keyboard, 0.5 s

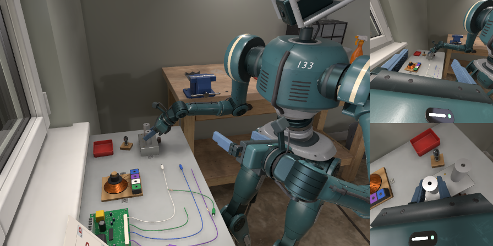R -173 669 1137, -73 68 6, 8 0 100, 29. L 131 355 601, -45 8 89, 88 23 43, 110. Base. Camera 757, 0 47 88, 100 0 0

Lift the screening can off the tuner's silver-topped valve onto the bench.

R> d1 r66 x10
